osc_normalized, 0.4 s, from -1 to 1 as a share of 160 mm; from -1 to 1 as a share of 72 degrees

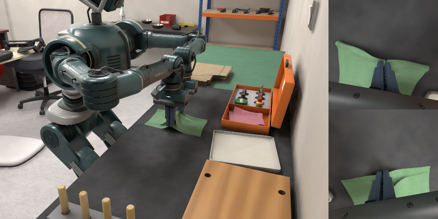R 380 -131 36, 0 -1 -100, -100 2 0, 3. L 381 -14 36, 0 -9 -100, 100 -1 0, 3. Base. Camera 665 -967 494, -31 85 -42, 94 35 1

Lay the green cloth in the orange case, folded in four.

[0.018, 0.063, 0.520, 0.001, -0.001, 0.003, 0.90, 0.022, 0.062, 0.519, 0.000, 0.000, 0.000, 0.89, 0.000, 0.000, 0.000]
